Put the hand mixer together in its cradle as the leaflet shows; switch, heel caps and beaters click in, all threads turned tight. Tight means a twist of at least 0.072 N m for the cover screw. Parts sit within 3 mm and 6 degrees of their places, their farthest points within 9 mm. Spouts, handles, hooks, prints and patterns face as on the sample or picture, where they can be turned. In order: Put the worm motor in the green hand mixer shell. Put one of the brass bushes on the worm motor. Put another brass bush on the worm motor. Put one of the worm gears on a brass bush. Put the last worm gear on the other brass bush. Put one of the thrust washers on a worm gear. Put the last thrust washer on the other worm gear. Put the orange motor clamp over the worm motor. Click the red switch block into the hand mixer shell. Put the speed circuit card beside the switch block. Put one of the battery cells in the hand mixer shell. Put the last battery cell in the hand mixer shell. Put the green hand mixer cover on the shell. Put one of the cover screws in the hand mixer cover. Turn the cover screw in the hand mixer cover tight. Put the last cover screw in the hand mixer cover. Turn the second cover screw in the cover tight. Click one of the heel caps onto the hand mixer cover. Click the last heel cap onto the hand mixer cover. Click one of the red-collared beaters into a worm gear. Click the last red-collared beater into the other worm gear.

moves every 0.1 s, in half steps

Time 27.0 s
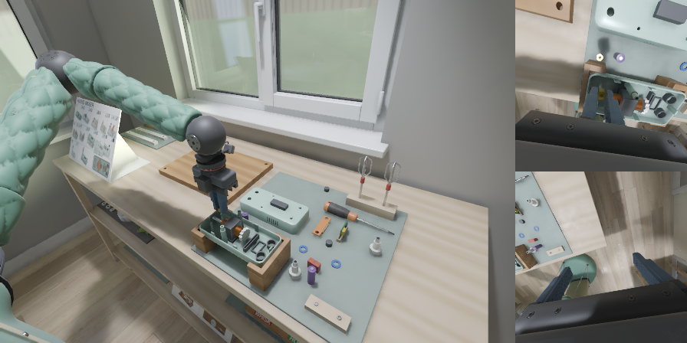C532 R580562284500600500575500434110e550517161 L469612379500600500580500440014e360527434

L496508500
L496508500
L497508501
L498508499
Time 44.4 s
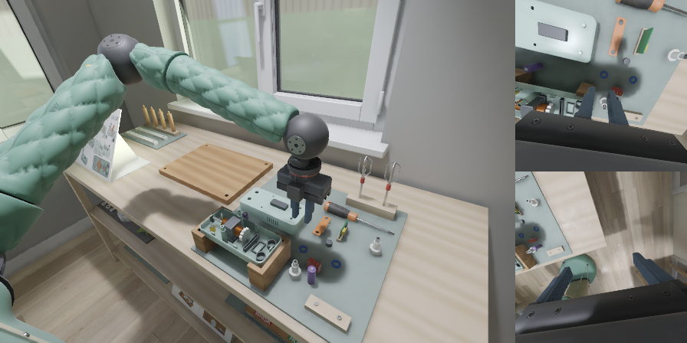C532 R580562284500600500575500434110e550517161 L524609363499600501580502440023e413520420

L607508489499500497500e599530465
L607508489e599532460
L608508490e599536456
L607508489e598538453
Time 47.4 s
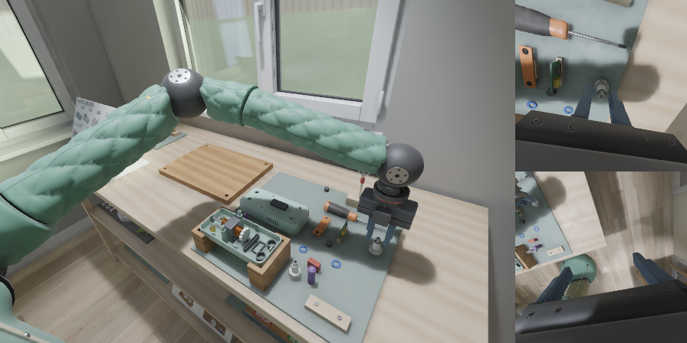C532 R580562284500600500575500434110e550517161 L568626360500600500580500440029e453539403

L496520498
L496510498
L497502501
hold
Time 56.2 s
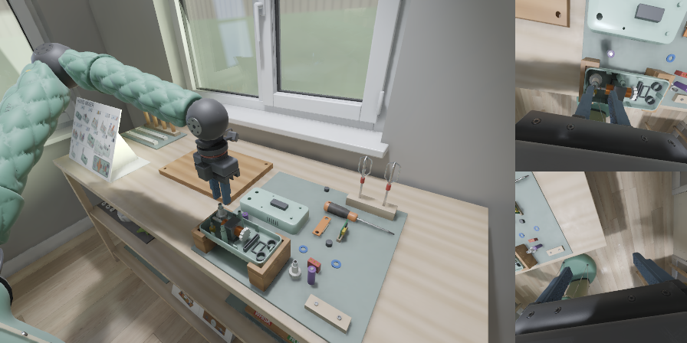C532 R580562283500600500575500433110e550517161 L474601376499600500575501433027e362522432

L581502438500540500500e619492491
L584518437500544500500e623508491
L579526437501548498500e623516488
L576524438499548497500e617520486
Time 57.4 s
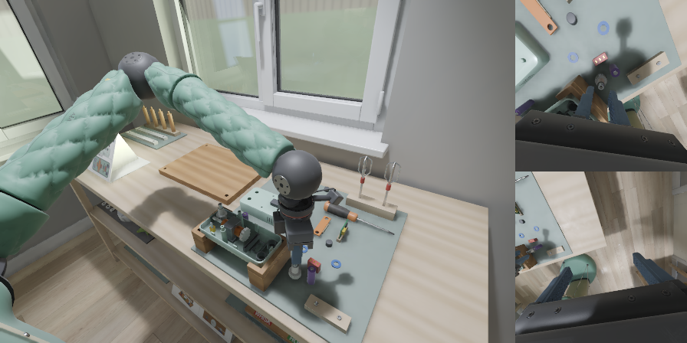C532 R580562284500600500575500434110e550517161 L515618344500600500506500400027e421530422

L497510501
hold
hold
L498498499500502500500
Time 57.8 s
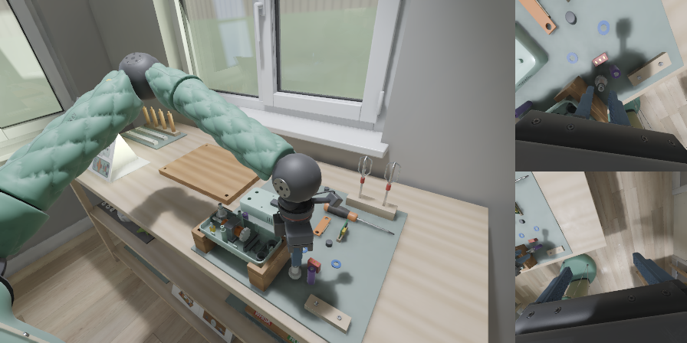C532 R580562284500600500575500434110e550517161 L515619344500600500507500400027e421531422

hold
hold
L497504501500498500503
L497512501
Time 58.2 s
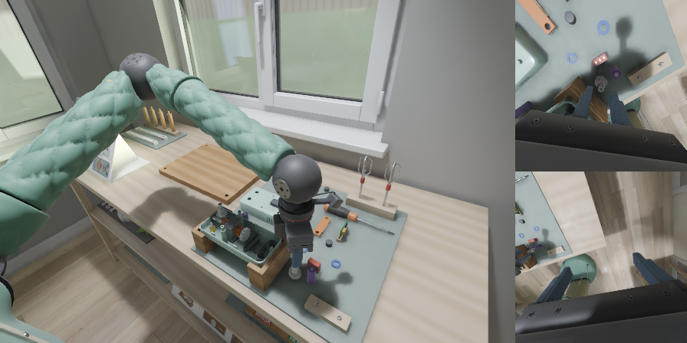C532 R580562284500600500575500434110e550517161 L515620344500600500506500400030e422531422

L498524499498500499500
L498534499
L497534501
L497528501
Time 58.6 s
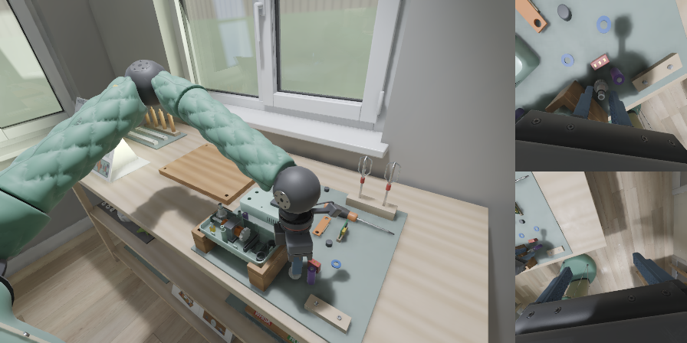C532 R580562284500600500575500434110e550517161 L515627344500600500506500400030e423535423

L496520498
L496512498e510508498
hold
hold
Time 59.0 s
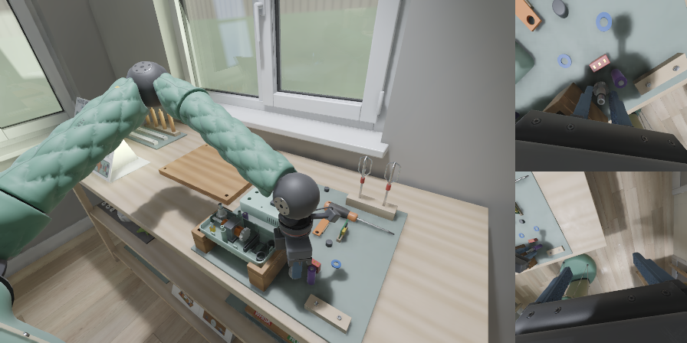C532 R580562284500600500575500434110e550517161 L515630344500600500506500400030e424536423

hold
L497498501500500500470
hold
L498498499
hold
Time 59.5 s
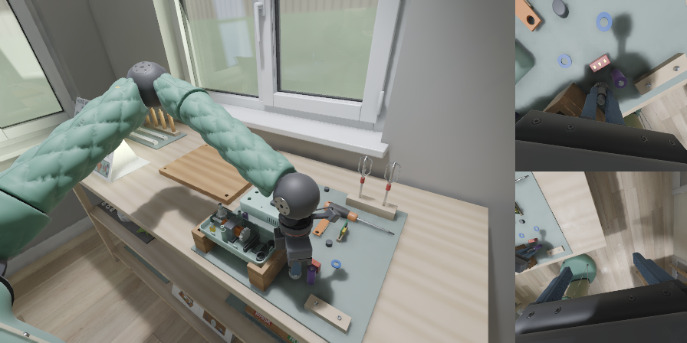C532 R580562284500600500575500434110e550517161 L515630344500600500506500400014e424536423

hold
hold
L497484501501498498500
L497470501500496500500
L496446500500490500500
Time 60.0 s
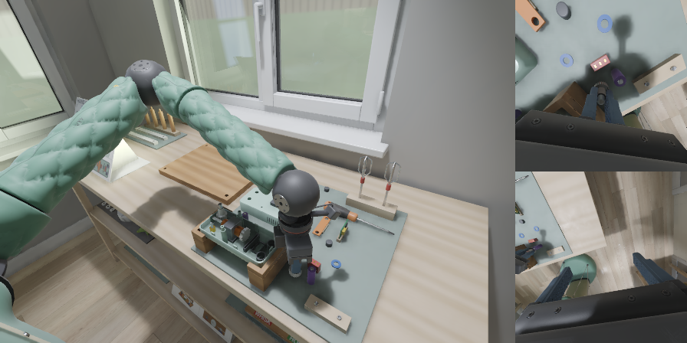C532 R580562284500600500575500434110e550517161 L515627344500600500507500400014e423535423

L493426501500484500500e482466495
L484408505500476500500e470452494
L471404512500470500500e456450498
L452410523500466500500e439454505
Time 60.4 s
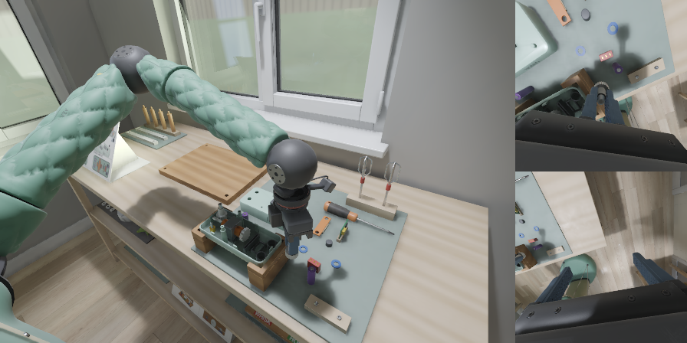C532 R580562284500600500575500434110e550517161 L513613345500600500521500402014e416525422

L434428533500464500500e424464513
L416454542500462500500e411474520
L407476547500462500500e405486523
L405488546499462502500e403494523
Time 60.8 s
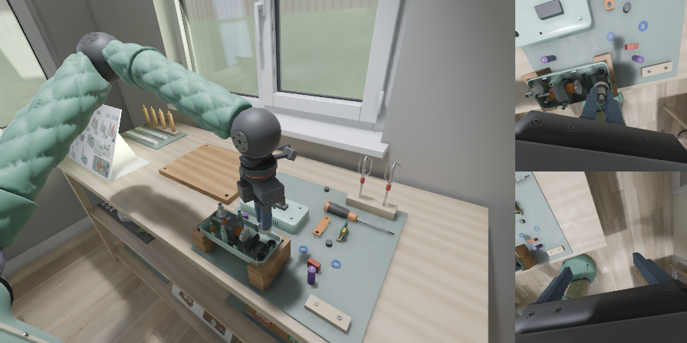C532 R580562284500600500575500434110e550517161 L499600352501600500546500411014e396518426

L404490548499462502500e397498522
L404488548500464500500e394500518
L404488548500464500500e393504515
L408496545499468502500e399514514
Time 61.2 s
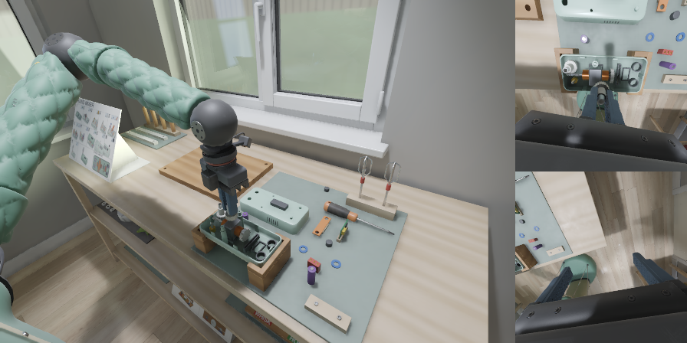C532 R580562284500600500575500434110e550517161 L477598364501600500570499429014e371517429

L417506541499474502500e410520513
L438524529502482501500
L461534519502486501500
L482534509
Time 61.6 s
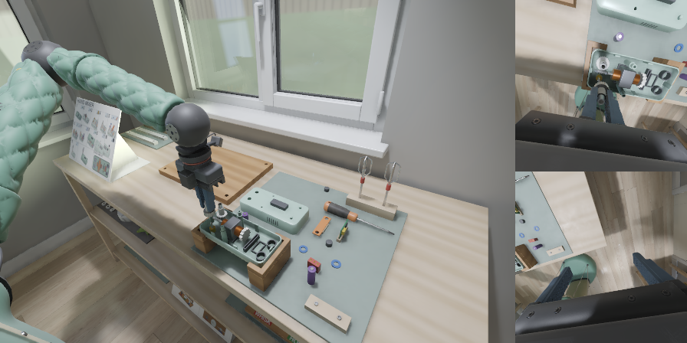C532 R580562284500600500575500434110e550517161 L464602370501600500580499440014e356521432

L495522502
L498510499
L497502501
hold
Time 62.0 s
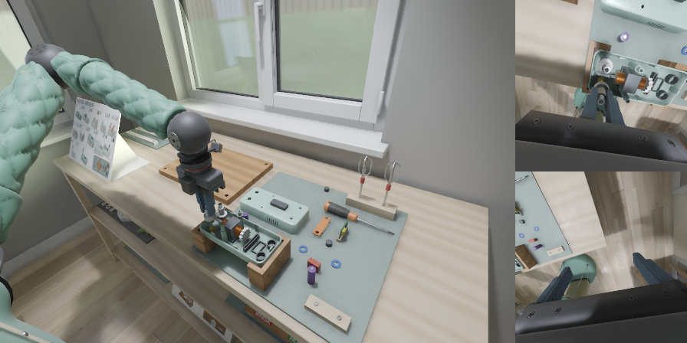C532 R580562284500600500575500434110e550517161 L463606371500600500581500441014e356523432

hold
L498498499
hold
hold
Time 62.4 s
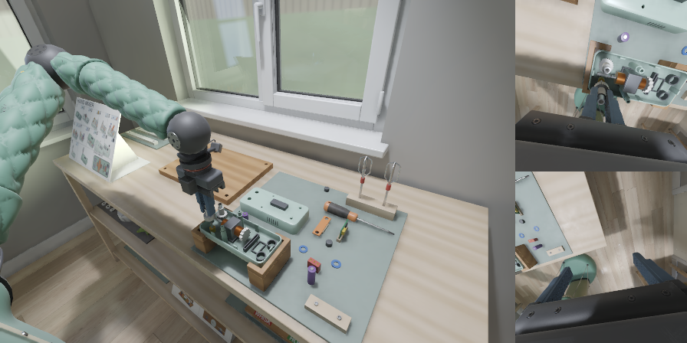C532 R580562284500600500575500434110e550517161 L463606371500600500581500441014e357523432

L498500499
L498504499
L498506499
L496508500
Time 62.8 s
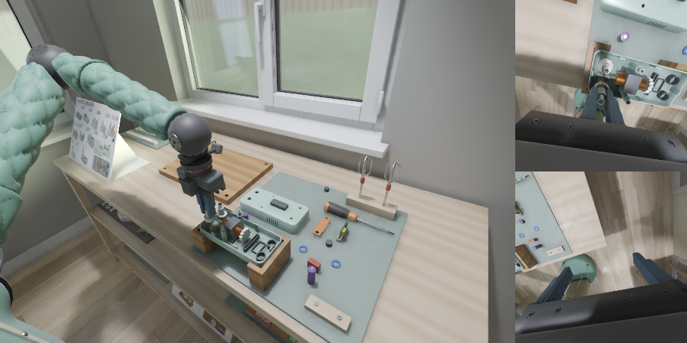C532 R580562284500600500575500434110e550517161 L463607371500600500581500441014e357523433

L496508500
L497508501
L498508499
L498508499
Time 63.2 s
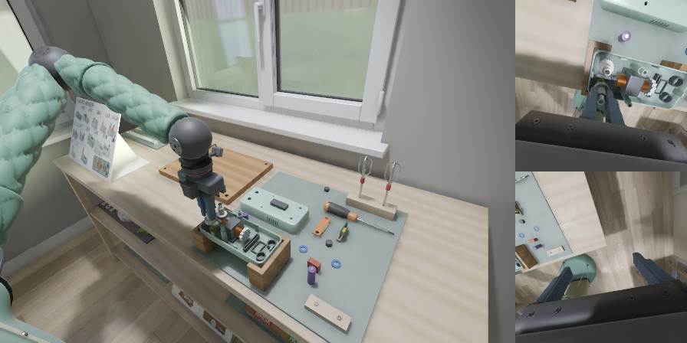C532 R580562284500600500575500434110e550517161 L463609371500600500581500441014e358524433

L498510499
L498514499
L497510501e509502500
L497508501500500500500
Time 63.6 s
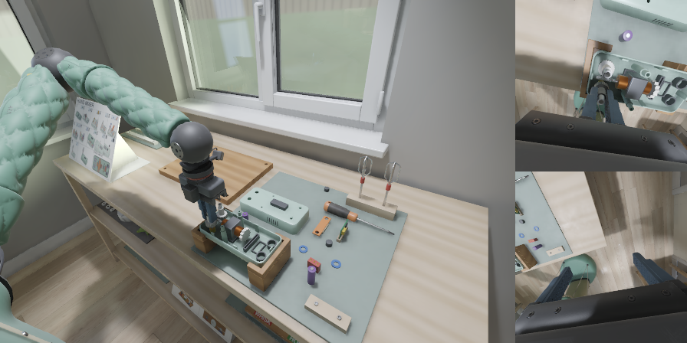C532 R580562284500600500575500434110e550517161 L463612371500600500581500441014e358525434

L496506498
L496506498
L497504501
hold
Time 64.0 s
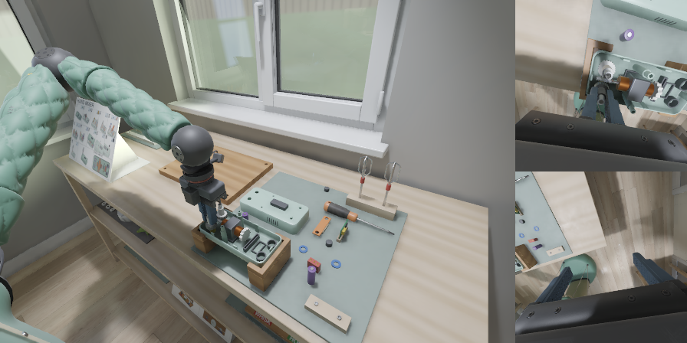C532 R580562284500600500575500434110e550517161 L463613371500600500581500441014e359525434

hold
hold
L498500499500500500510
L498500499500500500509
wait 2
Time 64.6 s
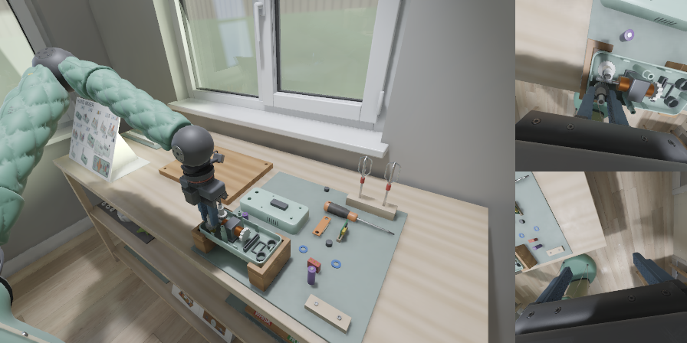C532 R580562284500600500575500434110e550517161 L463614371500600500581500441023e359525434

hold
hold
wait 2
L497484501500500500504
L497468501
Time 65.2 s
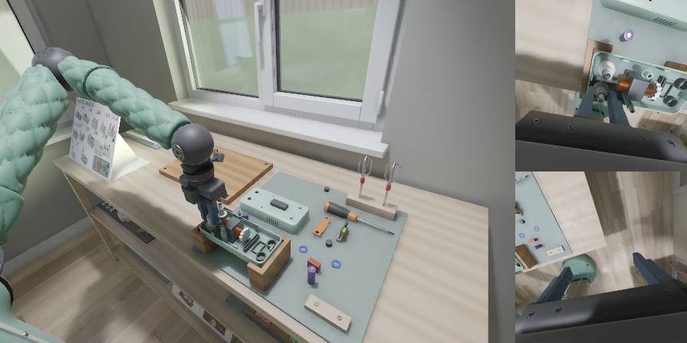C532 R580562284500600500575500434110e550517161 L463612371499600500581500441027e359525434

L498444499
L504430497
L539446493e540472487
L580474489e590476487
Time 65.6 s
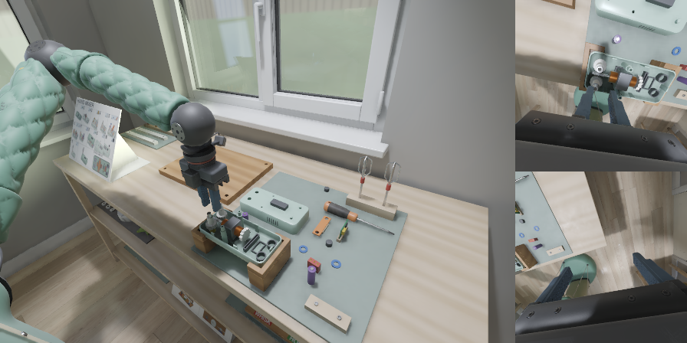C532 R580562283500600500575500433110e550517161 L469601370500600500581500441027e359520431

L606502486e617486490
L610516486e619498491
L606520486e618506488
L603518487e615510485
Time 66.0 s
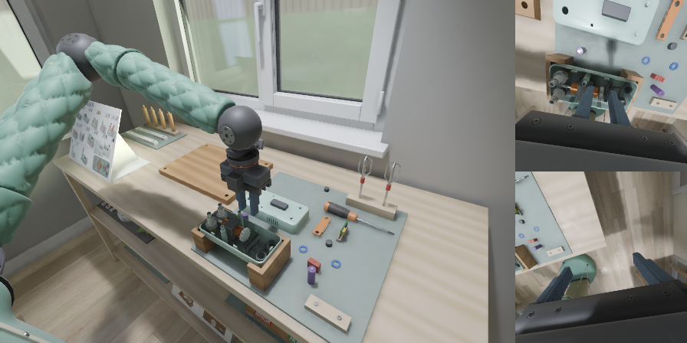C532 R580562284500600500575500434110e550517161 L492604367499600500581501441027e383518428

L600518488e610514482
L603520487e609518479
L601532486e607526480
L593544489e601534482
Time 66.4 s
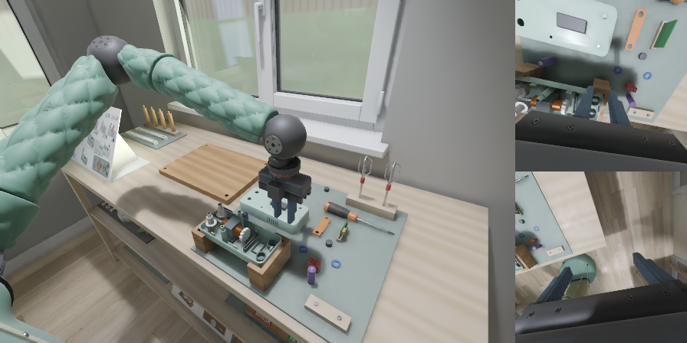C532 R580562284500600500575500434110e550517161 L514610364499600500581501441027e404520424

L570566491e587544488
L543578495e565548495
L521576497e547546499
L509562500e531540505
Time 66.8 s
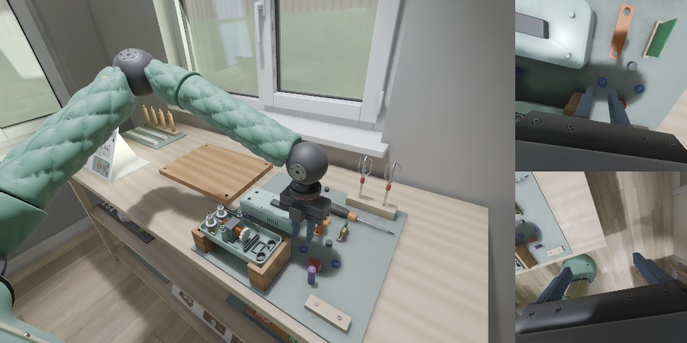C532 R580562284500600500575500434110e550517161 L522624364499600500581501441027e418528422

L500542500e523530503
L498528499e516522504
L498512499e511514501
hold
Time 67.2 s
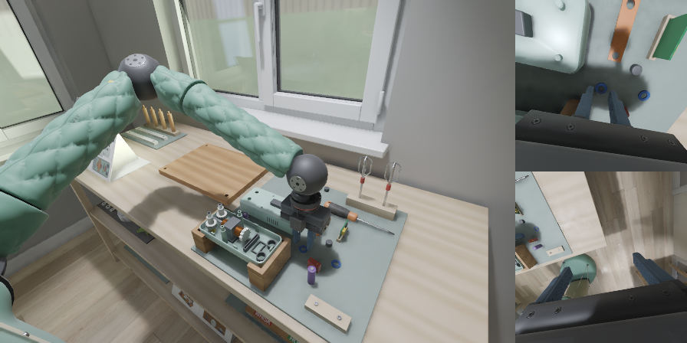C532 R580562284500600500575500434110e550517161 L523631363499600500581500441027e420531423

hold
hold
hold
L497498501501500498510
hold
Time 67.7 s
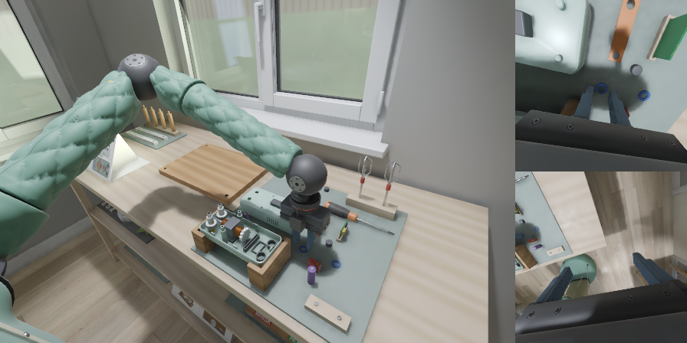C532 R580562284500600500575500434110e550517161 L523631364500600500581500441033e420531423

hold
hold
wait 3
L498502499
L498508499
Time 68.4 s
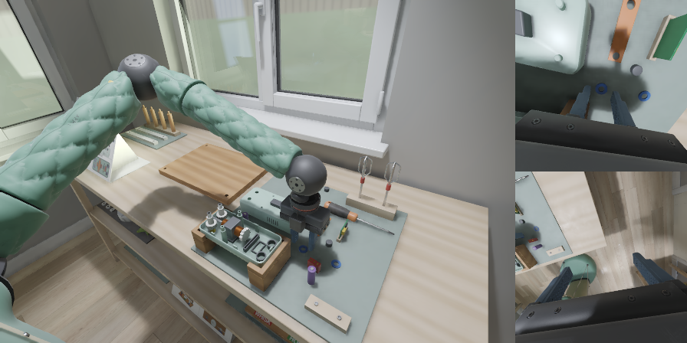C532 R580562284500600500575500434110e550517161 L523632363500600500581500441037e420532423

L497516501
L497520501
L497518501498502499500
L498510499
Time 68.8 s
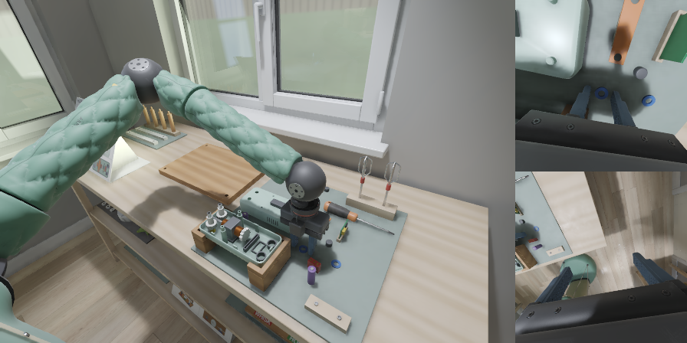C532 R580562284500600500575500434110e550517161 L523636364500600500580499440037e421534424

hold
L498498499
hold
hold
L497496501500500500463
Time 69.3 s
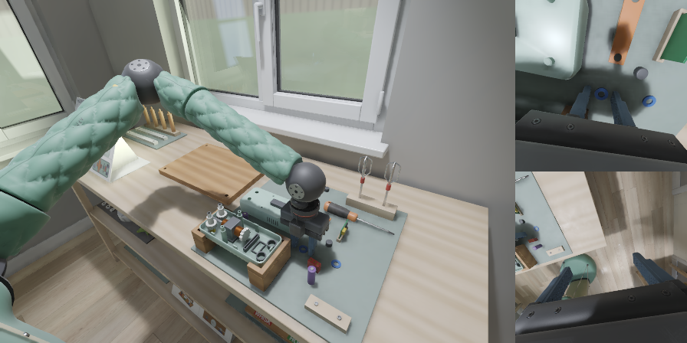C532 R580562284500600500575500434110e550517161 L523636364500600499580499440037e421535424

hold
hold
L498498499
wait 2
L497484501
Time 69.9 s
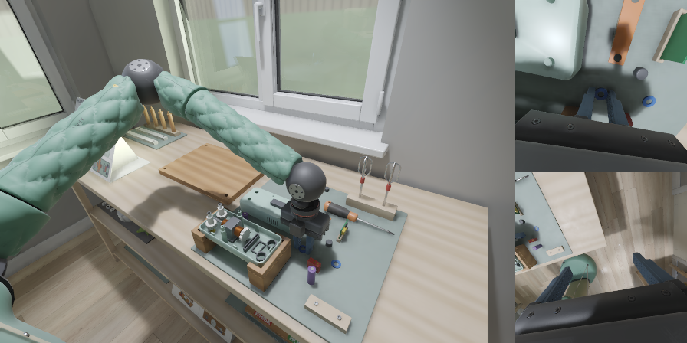C532 R580562284500600500575500434110e550517161 L523636364500600499580499440023e421535424

L496466500
L493440501e492474494
L486424502e484464492
L472406506
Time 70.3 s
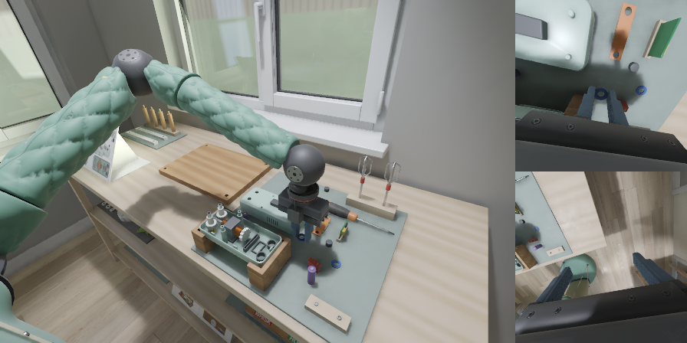C532 R580562284500600500575500434110e550517161 L522625364500600500580499440023e417528423

L454406510
L429416520500498500500
L411440524e417476518
L398458529e407482520
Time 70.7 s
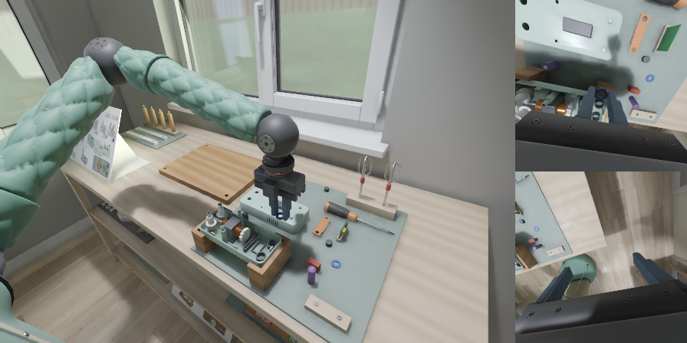C532 R580562284500600500575500434110e550517161 L506608368501600500581499441023e400521426

L396466528e404492521
L391470530e397500522
L393470529e397502517
L395472530e396506514
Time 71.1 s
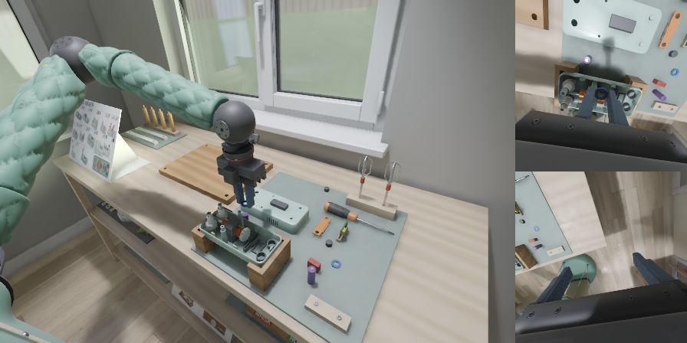C532 R580562284500600500575500434110e550517161 L484602374501600500581499441023e377519430

L403476527e404512512
L419490522e426518509
L440504517e446518509
L469516509
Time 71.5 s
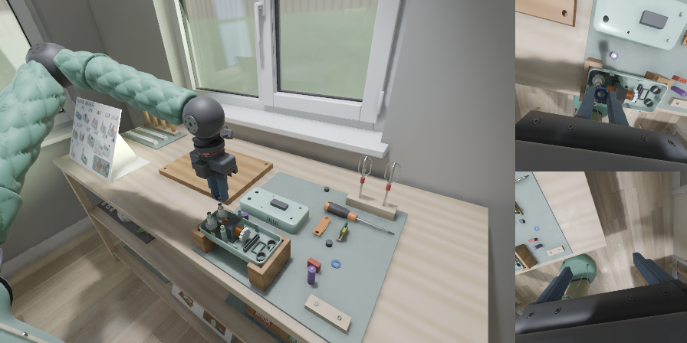C532 R580562284500600500575500434110e550517161 L470601379501600500581499441023e358522432

L487518503
L497512501
L497504501
L497500501500500500500
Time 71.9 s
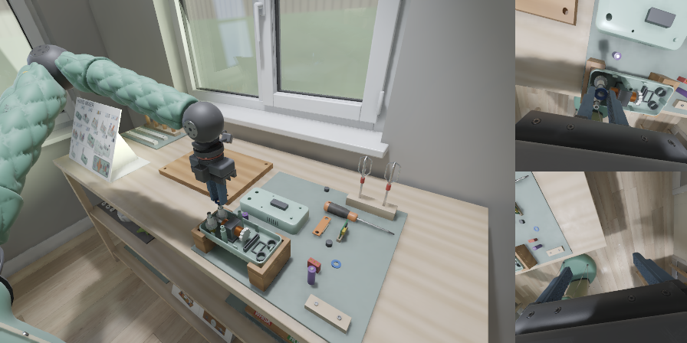C532 R580562284500600500575500434110e550517161 L469604379500600500581500441023e358523433

L496498500
hold
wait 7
L499500502
L499502502
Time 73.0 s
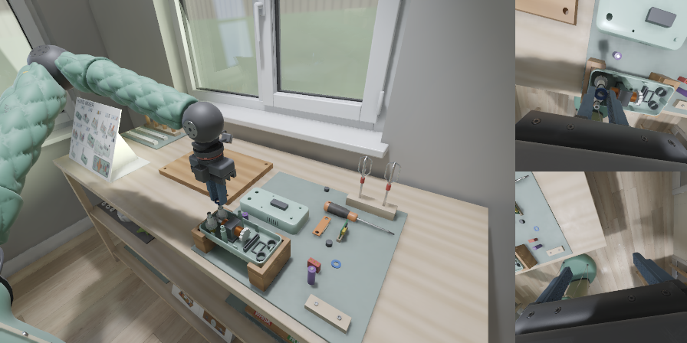C532 R580562284500600500575500434110e550517161 L469604379500600500581500441023e358523433

L499506502
L498506499
L498508499
L498506499
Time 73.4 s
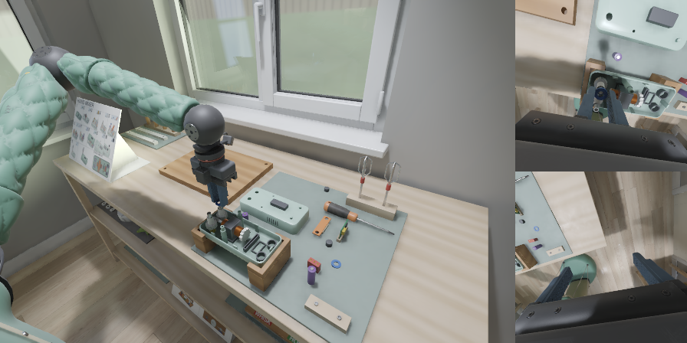C532 R580562284500600500575500434110e550517161 L469606379500600500581500441023e358524433

L497508501
L496508500
L498498499
L498498499
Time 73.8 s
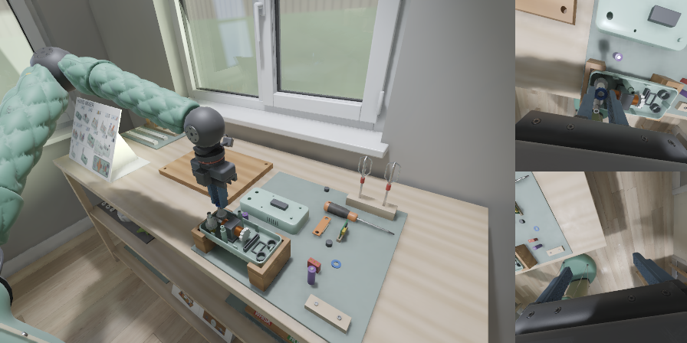C532 R580562284500600500575500434110e550517161 L469607379500600500581500441023e359525433

hold
hold
hold
hold
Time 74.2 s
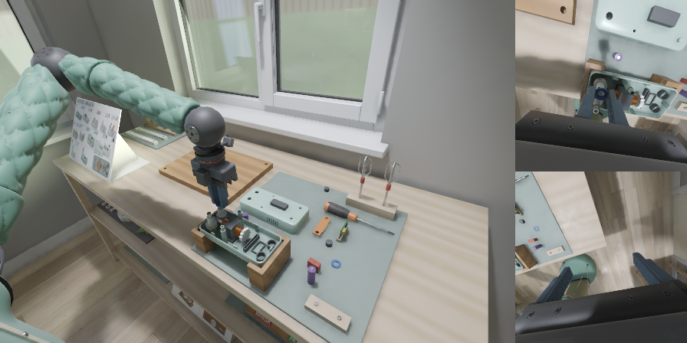C532 R580562284500600500575500434110e550517161 L469607379500600500581500441023e359525433

L498492499
L498486499
L498486499
hold
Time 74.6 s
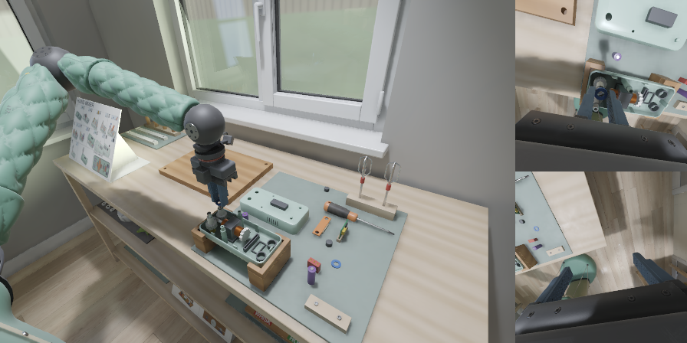C532 R580562284500600500575500434110e550517161 L470605379500600500581500441023e358524433

hold
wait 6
L496500500
hold
L495502502501500498500
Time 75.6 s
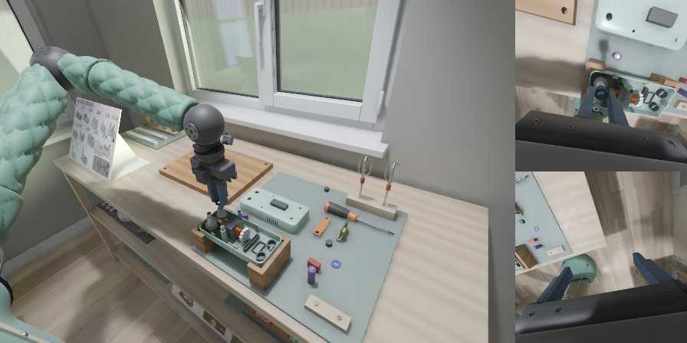C532 R580562284500600500575500434110e550517161 L469605379500600500581500441023e358524433

L496506500
L496508500
L498508499
L498508499
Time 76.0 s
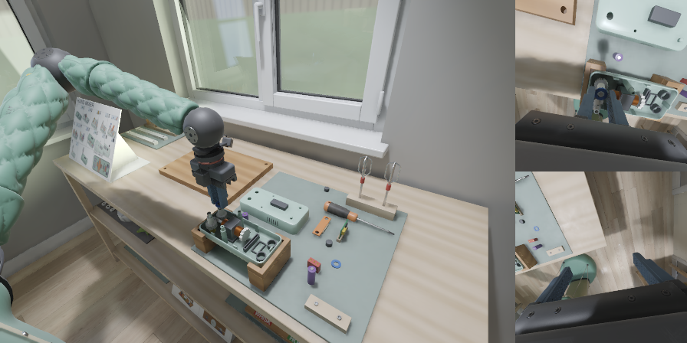C532 R580562284500600500575500434110e550517161 L469607379501600500581499441023e358525434

L498508499
L497508501
L497508501
L496506498
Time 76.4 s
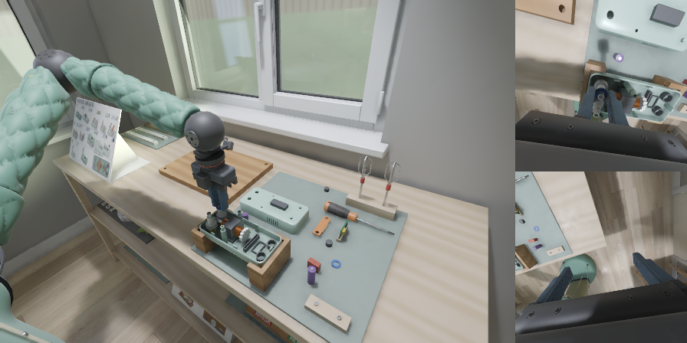C532 R580562284500600500575500434110e550517161 L469610379501600500581499441023e359526434

L496502498
hold
hold
L497500501500500500510
L497500501500500500508
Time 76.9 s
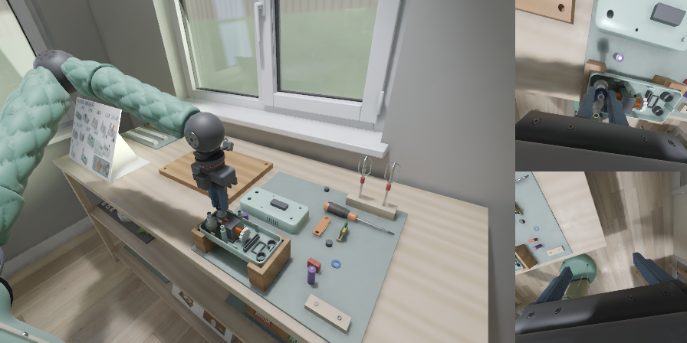C532 R580562284500600500575500434110e550517161 L469610379501600500581499441023e359527434

hold
hold
hold
hold
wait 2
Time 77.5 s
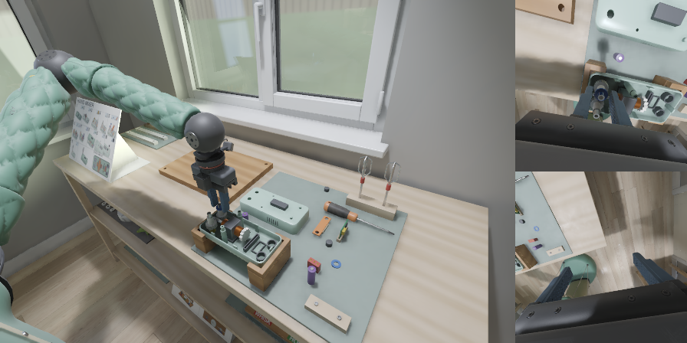C532 R580562284500600500575500434110e550517161 L469610379501600500581499441031e359527434

L498486499500500500506
L501472498
L512452495e514476489
L527446487
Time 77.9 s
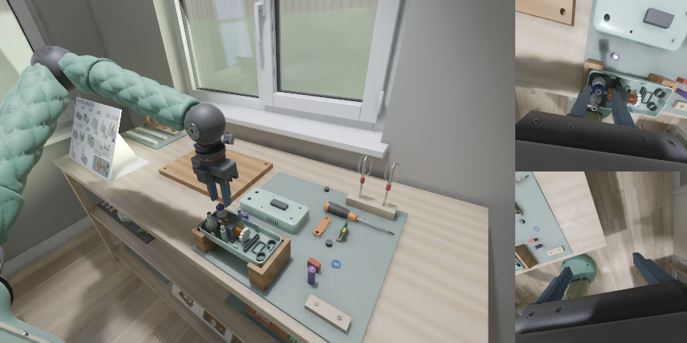C532 R580562284500600500575500434110e550517161 L471603379501600500581499441037e359524433

L555466476
L580494467
L592516464e619492486
L592528464e619496482
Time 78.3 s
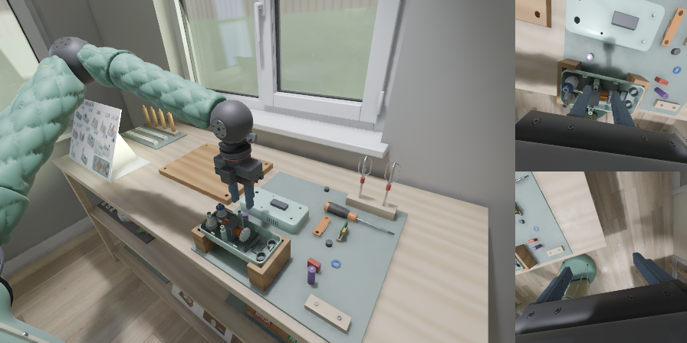C532 R580562284500600500575500434110e550517161 L485602373500600500581500441037e376520430

L591532463e620504480
L589530462
L589530462501500498500
L591532463e615520473
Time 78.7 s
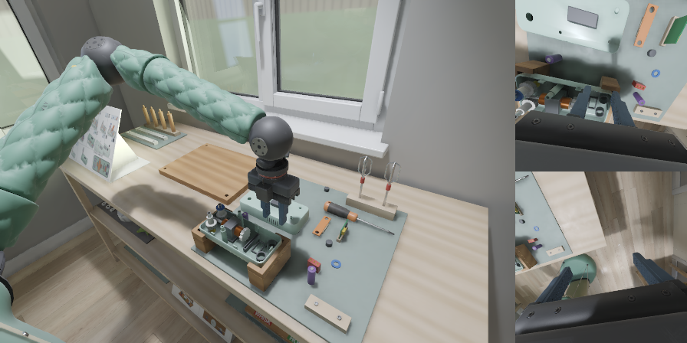C532 R580562284500600500575500434110e550517161 L507610364500600500581500441037e399521426

L591532463e610522469
L591530463e606526469
L588530464e603530465
L588530464e600532463
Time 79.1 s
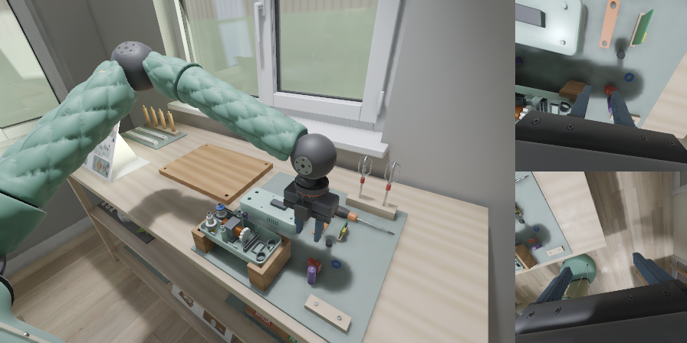C532 R580562284500600500575500434110e550517161 L527617356500600500581500441037e420524419

L583536466e595538463
L571540471e584540467
L550544481e566540475
L529544488e548538486
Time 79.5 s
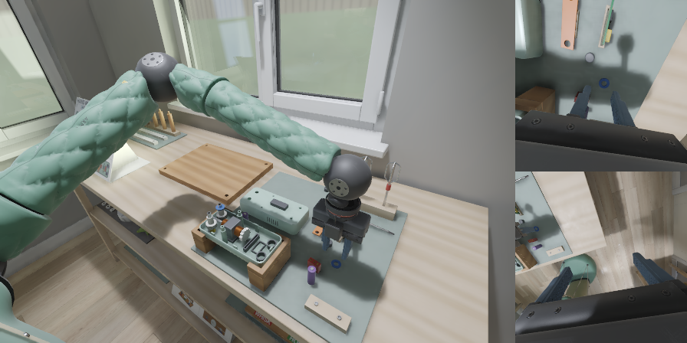C532 R580562284500600500575500434110e550517161 L541627351500600500581501441037e436530413

L512534495e528528494
L501520498
L497508501
L497502501500500500500
